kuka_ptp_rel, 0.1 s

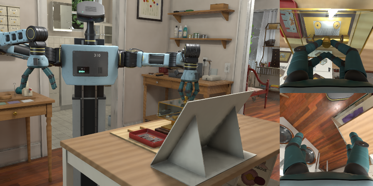R joints 113 57 -97 107 -74 98 144, 447 -234 241, 0 0 -100, 7 100 0, 112, tips 19 -66 131, 19 66 131, -19 66 131, -19 -66 131. L joints 86 70 -74 83 -92 101 135, 495 444 190, 2 -2 -100, -54 84 -2, 15, tips 19 15 130, 19 -15 130, -19 -5 126, -19 5 126. Torso joints 677. Base. Camera 1703 -63 435, -96 21 -18, 21 98 3

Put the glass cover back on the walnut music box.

L: PTP_REL {A1 -0.97, A2 0.24, A3 -0.25, A4 0.32, A5 -0.11, A6 -1.18, A7 0.05}
L: GRIP(0.2)
L: SET_thumb({thumb_x 0.3, thumb_y 1.8, thumb_z 1.2})
L: SET_index({index_x 0.0, index_y -1.0, index_z 1.0})
L: SET_middle({middle_x 0.0, middle_y -1.1, middle_z 1.1})
L: SET_ring({ring_x 0.0, ring_y 1.1, ring_z 1.1})
